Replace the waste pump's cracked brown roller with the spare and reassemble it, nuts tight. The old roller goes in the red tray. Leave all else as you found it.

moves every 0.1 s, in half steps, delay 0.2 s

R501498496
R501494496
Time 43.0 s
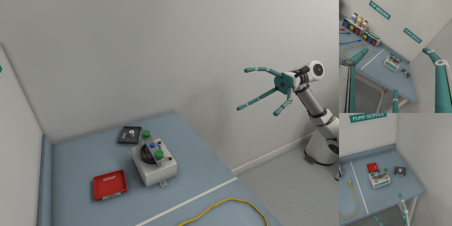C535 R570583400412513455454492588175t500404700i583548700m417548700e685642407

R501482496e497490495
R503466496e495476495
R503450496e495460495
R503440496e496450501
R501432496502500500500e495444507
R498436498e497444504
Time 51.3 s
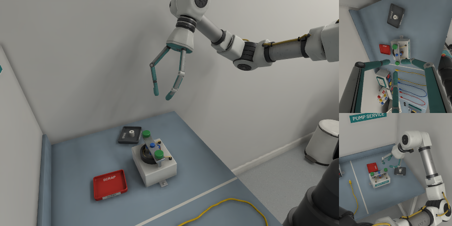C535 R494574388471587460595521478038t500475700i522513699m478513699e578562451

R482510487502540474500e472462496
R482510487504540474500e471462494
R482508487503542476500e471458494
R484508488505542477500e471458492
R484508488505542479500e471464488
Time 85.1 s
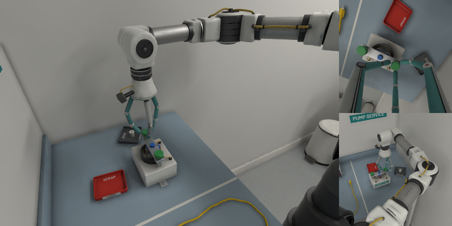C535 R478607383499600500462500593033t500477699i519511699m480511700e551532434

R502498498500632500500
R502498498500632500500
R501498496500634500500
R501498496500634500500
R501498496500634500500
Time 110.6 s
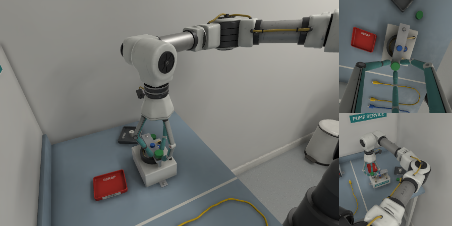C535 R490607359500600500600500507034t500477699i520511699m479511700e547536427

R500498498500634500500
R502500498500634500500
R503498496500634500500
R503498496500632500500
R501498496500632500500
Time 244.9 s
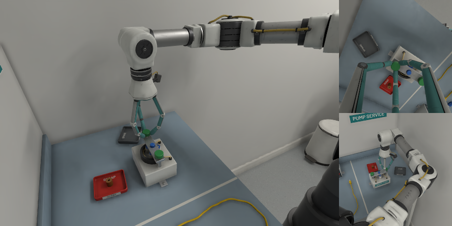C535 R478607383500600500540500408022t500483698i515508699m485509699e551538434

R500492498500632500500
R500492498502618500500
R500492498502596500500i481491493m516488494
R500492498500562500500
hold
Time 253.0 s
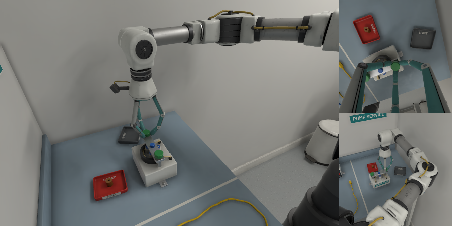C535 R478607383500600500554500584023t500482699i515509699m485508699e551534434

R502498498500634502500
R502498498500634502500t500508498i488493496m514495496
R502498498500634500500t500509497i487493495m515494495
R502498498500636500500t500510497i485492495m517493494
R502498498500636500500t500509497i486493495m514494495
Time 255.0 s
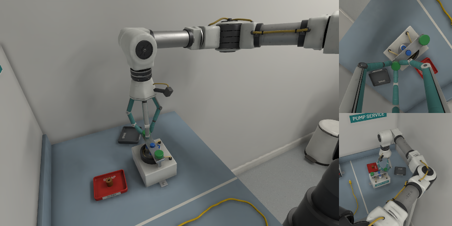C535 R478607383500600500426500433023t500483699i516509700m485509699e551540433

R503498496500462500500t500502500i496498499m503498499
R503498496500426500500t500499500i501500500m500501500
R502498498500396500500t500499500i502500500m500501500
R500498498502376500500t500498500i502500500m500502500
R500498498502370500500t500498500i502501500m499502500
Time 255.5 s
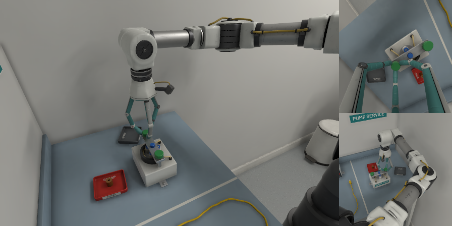C535 R478607383500600500446500416026t500482699i517510700m483509700e551539434

R501498496502368500500t500498500i502501500
R503498496500366500500i502501500m498501500
R503498496500366500500t500499500
R502498498500366500500t500498501m498500500
R501496496502366500500
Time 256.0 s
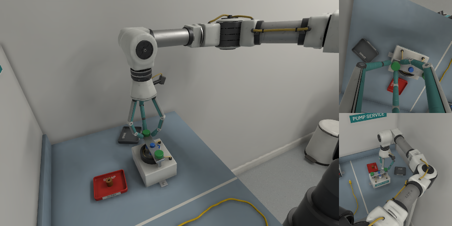C535 R478607383500600500537500407031t500479699i520511700m482512700e551537434

R501496496502366500500
R501498496502366500500
R502498498500368500500
R502498498500368500500
R502498498500368500500
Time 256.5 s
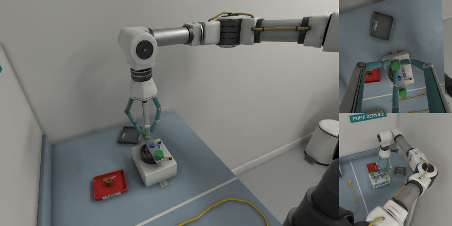C535 R478607383499600500598501479034t500477700i520511700m480512700e551535434

R501498496502366500500
R501498496502366500500
R501498496500366500500
R500498498500366498500
R502498498500366498500
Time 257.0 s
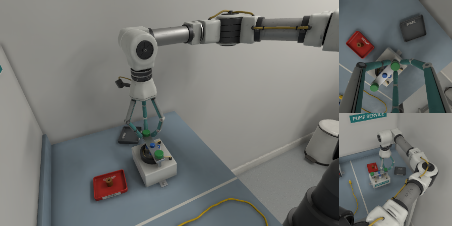C535 R478607383499600500572500569034t500477700i520511700m480512700e551534434

R500498498500366500500
R503498496500366500500
R502498498500368500500
R503498496500368500500
R501498496500366500500
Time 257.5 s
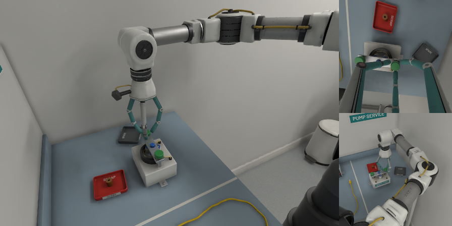C535 R478607383500600500483500599034t500477700i520511700m480512700e551533434

R501496496500366500500
R500496498500366500500
R500498498502366500500
R500498498502370500500
R503498496500384500500
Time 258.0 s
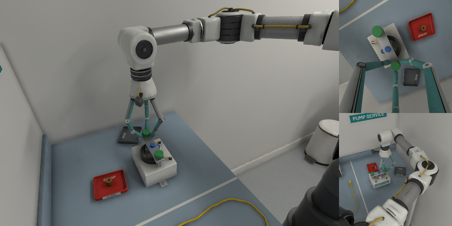C535 R478607383500600500409500541034t500477700i520511700m480512700e551532434

R503498496500406500500
R502498498500440500500
R500498498500470500500
hold
hold
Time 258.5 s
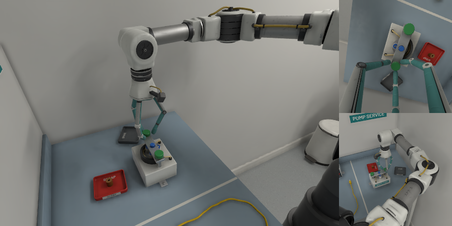C535 R478607383500600500404500472034t500477700i520511700m480512700e551531434

hold
R503498496500504500500t500504500i496498500m503498500
R503498496502510500500t500506500i495497500m505497500
R502498498502522500500t500506500i495497500
R500498498500538500500t500506500i499499500m505497500
R500498498500564500500t500505498i493497498m505497498
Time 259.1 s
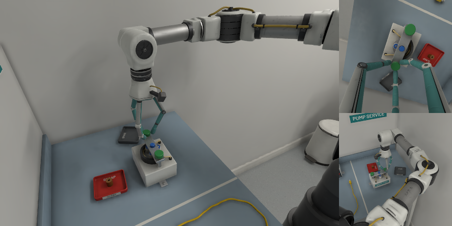C535 R478607383500600500404500472027t500481700i517510700m483510700e551531434

R500498498500588500500t500510496i486493495m511492495
R501498496500608500500t500515494i479490492m516489493
R501498496500622502500
R500496498500630502500
R500496498500634502500i480492493m515489494
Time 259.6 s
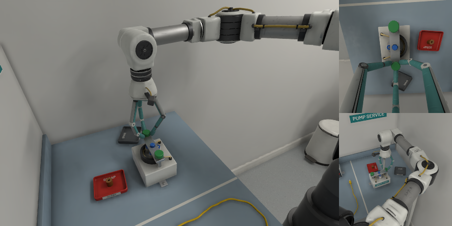C535 R478607383500600500402500519023t500483699i517508700m486509699e550531434

R500496498500636500500
R500496498500636500500
R500496498500636500500
R500498498500636500500
R502498498500636500500
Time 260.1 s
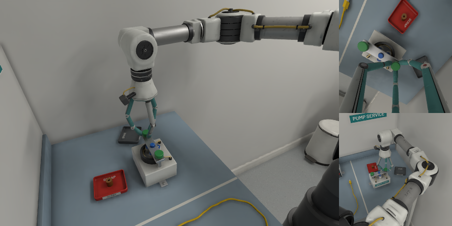C535 R478607383500600500460500592022t500483699i516508700m485509699e551532434

R502498498500634500500
R502496500500634500500
R502496500500634500500
R502496498500636500500
R502496498500636500500
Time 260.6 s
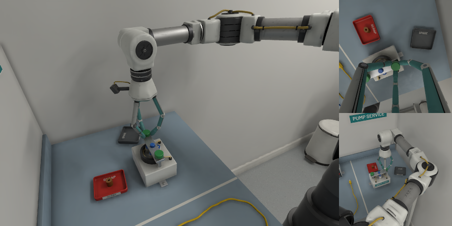C535 R478607383500600500554500584022t500483699i516509700m485509699e551533434

R502496498500636500500
R502498498502634500500
R502498498502634500500
R502498498500634500500i482491493m518490493e499516496
R502496498500636500500
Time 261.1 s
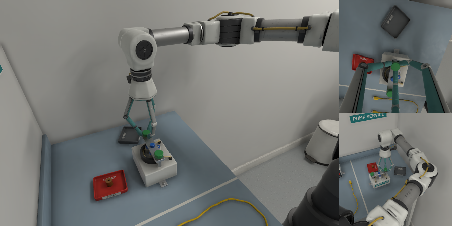C535 R478607383500600500600500501022t500483699i515509700m484509699e551535434

R502496498500636500500
R502496498500636500500
R503496496500634500500
R503496496500634500500
R503498496500636500500
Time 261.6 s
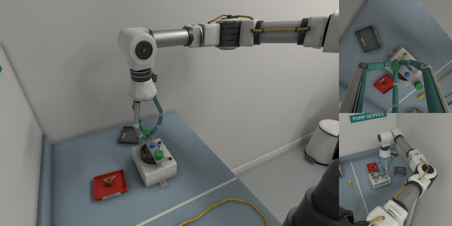C535 R478607383500600500556500417022t500483699i515509700m485509699e551537434

R503496496500636500500
R503496496500632500500
R502496498500618500500
R501496496500596500500
R501496496500562500500
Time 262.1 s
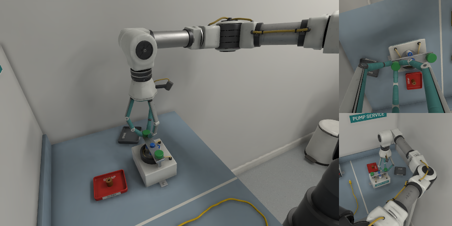C535 R478608383500600500471500404022t500483699i515509700m485509699e551539434

hold
hold
hold
hold
R500496498502482500500t500510497i485493495m512491495
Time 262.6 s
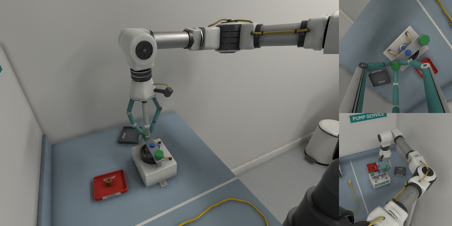C535 R478608383500600500426500433022t500483699i516509700m485509699e551540433

R500496498502462500500t500503499i495498498m504497498
R500496498502426500500t500499500i501500500m500501500
R502498498500398500500t500499500i501500500m499502500
R502498498500376500500t500499500i501500500m499502500
R503498496500370500500t500498500i502500500m499502500
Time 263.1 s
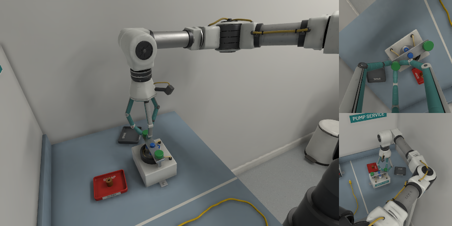C535 R478607383500600501446500416026t500482699i517510700m483509700e551540433

R501498496500366500500t500497500i503501500m498502500
R501498496500366500500
R500498498500366500500t500498500m498500500
R502498498502366500500
R502498498502368500500t500499500
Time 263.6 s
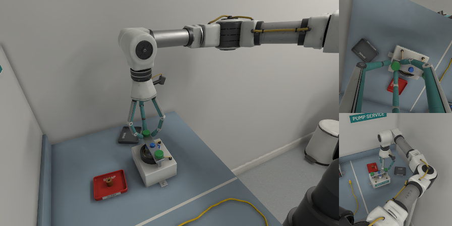C535 R478607383500600500537500407032t500478699i520511700m481512700e551538434

R503498496502366500500
R501496496500366500500
R501498496500366500500
R500498498500368500500
R502498498500368500500
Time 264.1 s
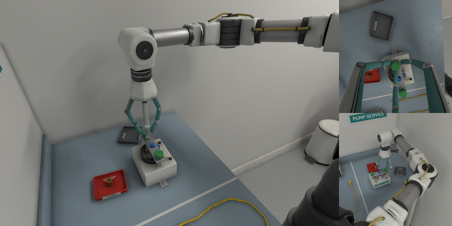C535 R478607383500600500598500479033t500477699i520511700m480512700e551536434

R502498498500366500500
R503498496500366500500
R501498496502366500500
R501498496502366500500
R501496496500366500500
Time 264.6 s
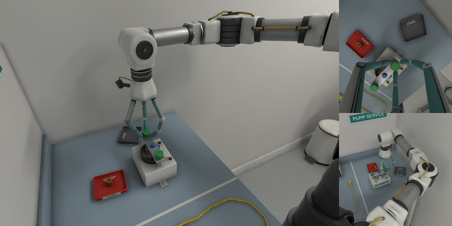C535 R478608383500600500572500569033t500477699i520511700m480512700e551534434

R502496498500366500500
R502498498500368500500
R502498498500368500500
R501498496500366500500
R501498496500366500500
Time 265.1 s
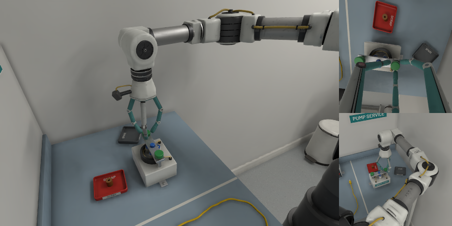C535 R478607383500600500483500599033t500477699i520511700m480512700e551533434

R500498498502366500500
R502498498502366500500
R501498496502366500500
R503498496500370500500
R501498496500384498500
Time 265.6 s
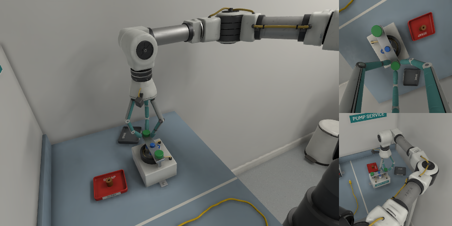C535 R478607383499600500413499550033t500477699i520511700m480512700e551532434

R502498498500406498500
R500498498500440500500
R500498498500470500500
hold
hold
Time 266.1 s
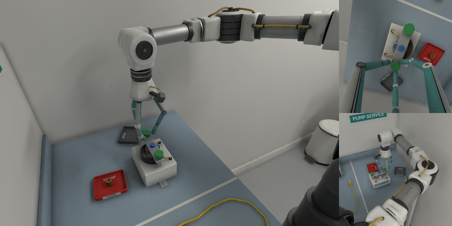C535 R478608383500600500403500474033t500477699i520511700m480512700e551531434

hold
R503496496502504500500t500502500i496498499m503498500
R503496496502510500500t500505500i494497499m505497500
R503498496500522500500
R500498498500538500500t500505500i500501500m505497500
R500498498500564500500t500501500i499500500m502499499
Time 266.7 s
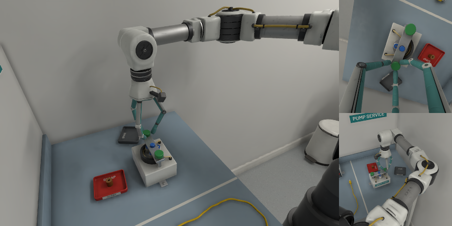C535 R478607383500600500404500471030t500478699i518510700m482511700e550531434

R500498498500588500500t500505498i492496497m508495497
R501498496500608502500t500510497i484491495m512491495
R503498496500622502500i486493496m511492496
R502498498500630502500t500510497i487493496
R502498498500634500500m512492496
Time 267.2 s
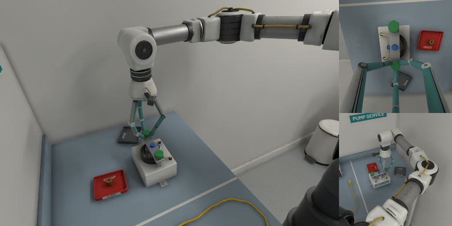C535 R478607383500600500402500519023t500482699i516509699m485509699e550531434

R500498498500636500500i486493495
R501498496500636500500
R501498496500636500500t500511496m512492495
R500498498500634500500i486493495
R500498498500634500500i486492495m513491495
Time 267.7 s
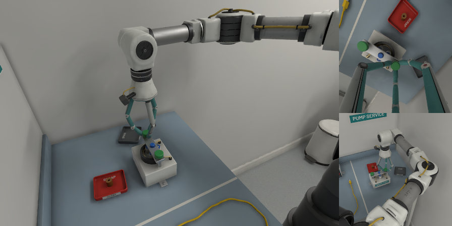C535 R478607383500600500460500592023t500482699i516508699m486509699e551532434

R500498498500636500500i485492495
R500498498500636502500t500512496i485491494m515490494
R500498498500636502500i484491494
R502498498500634500500m516490494
R500498498500634500500t500513496i484490494m517490493
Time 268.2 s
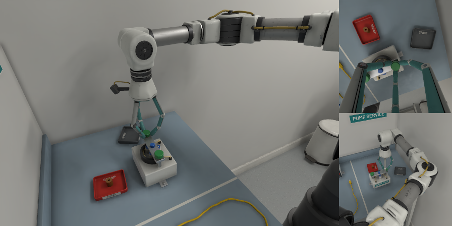C535 R478608383500600500555500584022t500482699i515509699m485508699e551534434

R500498498500636500500
R500498498500636500500
R502498498500636500500
R502498498500634500500
R502498498500634500500
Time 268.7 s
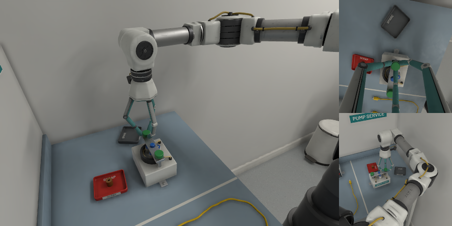C535 R478608383500600500600500500022t500483699i516508699m486509699e551535434

R502498498500634500500
R502498498500636500500
R502498498500636500500
R502498498500636500500
R502498498500634500500
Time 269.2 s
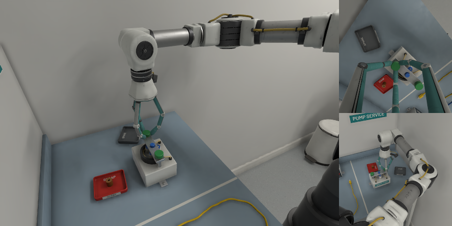C535 R478608383499600500556500417022t500483699i515508699m486509699e551537434

R502498498500634500500m516488493
R502498498500632500500e501518496
R502498498500618500500
R502498498500598500500
R502498498500562500500
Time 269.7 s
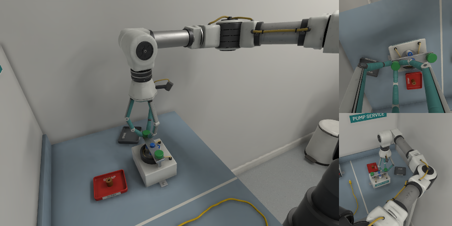C535 R478608383499600500462500408022t500483699i516508699m485509699e551539434

hold
hold
hold
hold
R502498498500484500500t500506498i491495497m508494497
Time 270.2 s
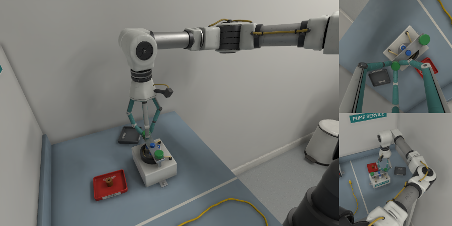C535 R478608383499600500426500433022t500483699i516509699m486509699e551541433

R502498498500462500500t500499500i500500501m500500501
R502498498500426500500i501500500m499501500
R502498498500396500500t500498500i502500500m499501500
R501498496502376500500t500498500i502500499m499501499
R501496496502370500500t500497500i502500499m499502499
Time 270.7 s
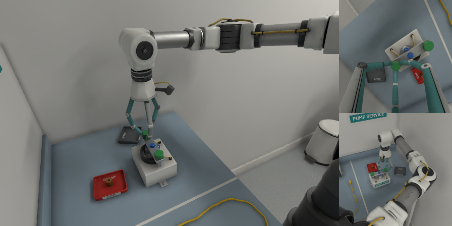C535 R478608383500600500439500420025t500482699i517511700m483509700e551540434

R501496496502368500500t500499500
R501496496500366500500
R500498498500366498500m498501500
R503498496500366500500t500499500
R503498496502366500500t500498501i501501501
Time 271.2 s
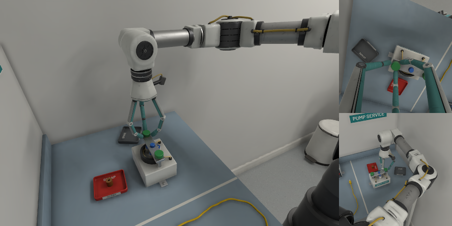C535 R478608383500600500537500407030t500479699i519511699m482511699e551538434

R501498496500366500500
R500498498500366500500
R501498496500366500500
R503498496500366500500
R503496496502368500500
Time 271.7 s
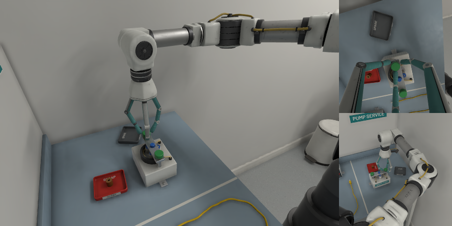C535 R478608383500600500598500479034t500477700i520512700m480512699e551536434

R502498498502368500500
R500498498500366500500
R500498498500366500500
R500496498500366500500
R501496496500366500500
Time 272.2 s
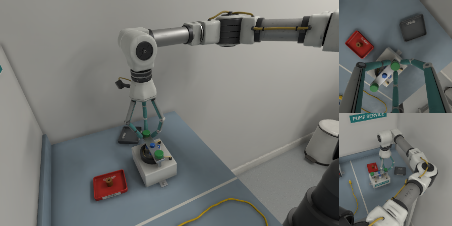C535 R478608383500600500572500569034t500477700i520512700m480512699e551534434

R503498496500366500500
R503498496500366500500
R502500498500368500500
R500498498500368500500
R500498498500366500500
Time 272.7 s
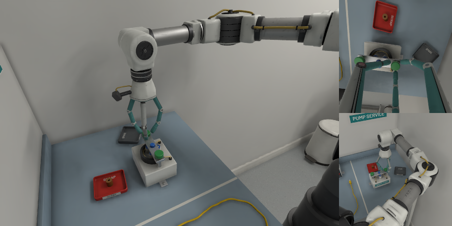C535 R478608383500600500483500599034t500477700i520512700m480512699e551533434

R501498496500366500500
R503498496502366500500
R503498496502366500500
R501498496502370500500
R500498498500384500500
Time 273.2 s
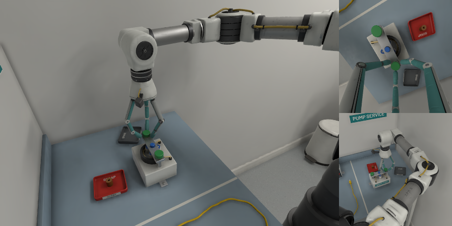C535 R478608383500600500409500541034t500477700i520512700m480512699e551532434

R500498498500406500500
R502496498500440500500
hold
R503498496500490500500
R500498498
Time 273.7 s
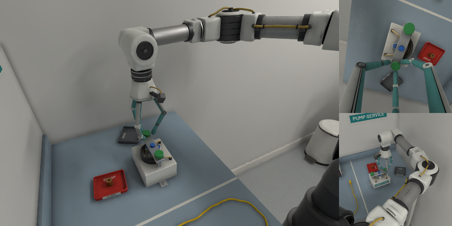C535 R478608383499600500404499472034t500477700i520512700m480512699e551531435

hold
hold
R503498496502504500500t500505500i495497500m503498501
R503498496502510500500
R503498496500522500500t500505500i495497500m504497500
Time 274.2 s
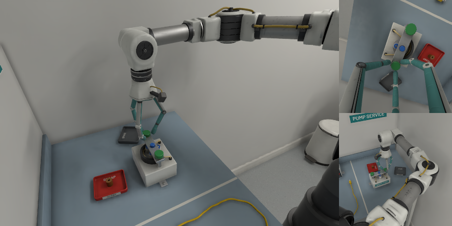C535 R478608383500600500405499470034t500477700i520512700m480512699e551531435

R500498498500536500500t500505500i499500500m505497500
R500498498500562500500t500501500m505497500
R500498498500584500500t500504498i493497497m505497498
R501498496500606500500t500511496i483491494m511492495
R501498496500618500500t500516495i479489492m516489493
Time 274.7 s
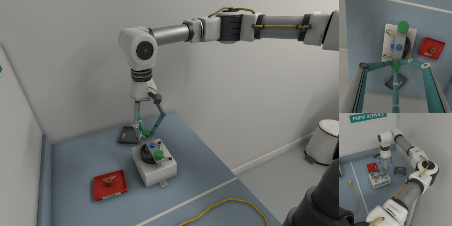C535 R478608383500600500400500495025t500482700i518510700m485510701e551531434

R501498496500626500500t500515495
R500498498500630500500i481490493
R500498498500632500500
R500498498500632502500
R500498498500632502500t500515495i481489493m517490493
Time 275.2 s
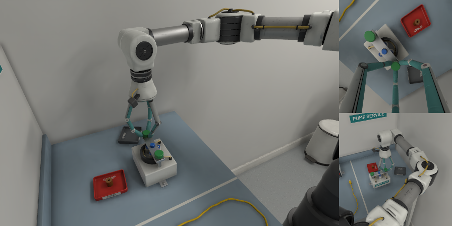C535 R478608383500600500432500574022t500483699i516508699m485509699e550532434

R502498498500630502500t500517494i479488491m520488491
R500498498500630500500t500519493i477486490m522487490
R500498498500630500500t500520493i475486490m523486490
R500496498500632500500t500514496i482490494m516490494
R502496498500632500500t500516495i480489492m518489492
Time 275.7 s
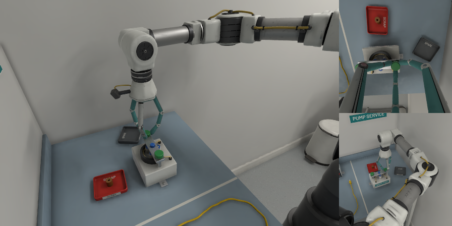C535 R478608383500600500521500598022t500483699i515508699m485509699e551533434

R502496498500632500500t500518494i478487491m521487491
R502498498500630500500t500520493i475486490m523486490
R502498498500630500500
R502498498500630500500
R502498498500632500500t500514495i483490493m516490493
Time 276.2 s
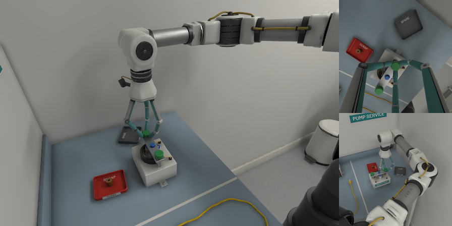C535 R478608383500600500592500539022t500483699i515508699m485508699e551535434

R502498498500628500500t500516495i481488492m519489492
R502496498500614500500t500518494i479487491m521487491
R502496498500594500500t500516495i481488492m519488492
R502498498500560500500t500515495i482489493m518489493
Rt500517494i480487491m520488491
